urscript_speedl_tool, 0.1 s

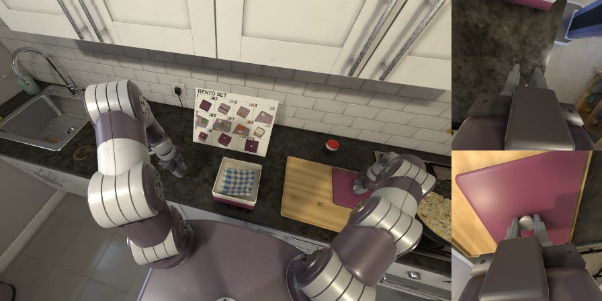R 617 792 356, 1 100 0, 29 0 96, 31. L -193 687 387, 20 98 -5, -25 0 -97, 30. Base. Camera 828, 0 81 59, 100 0 0

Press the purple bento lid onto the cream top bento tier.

speedl(in_tool([0.009, -0.001, -0.068, 0.00, 0.00, 0.00]), a=5) # right
rq_move(199) # right
speedl(in_tool([0.000, -0.003, 0.001, 0.00, 0.00, 0.00]), a=5) # left
rq_move(173) # left
set_base([0.000, 0.000, 0.00])
